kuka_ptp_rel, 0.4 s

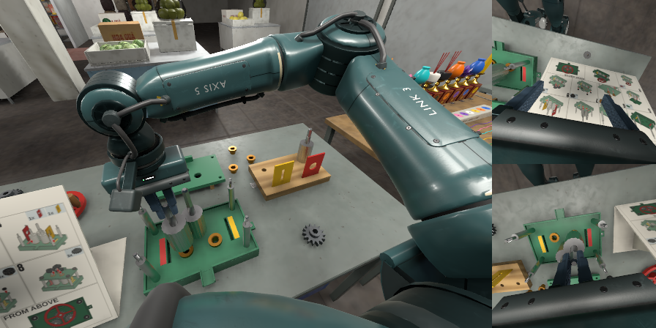R joints 109 10 -97 102 -72 83 86, 360 36 1013, 0 -1 -100, -9 100 -1, 13. L joints 110 78 -84 131 111 -107 57, 301 302 1070, 0 1 -100, 0 100 1, 110. Torso joints 379. Base. Head -21 41. Camera 109 -30 1314, 70 -26 -66, -35 -94 0

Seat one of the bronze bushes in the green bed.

R: PTP_REL {A1 -0.70, A2 -0.17, A3 -0.58, A4 0.34, A5 -0.83, A6 -0.70, A7 -0.08}
R: GRIP(0.3)
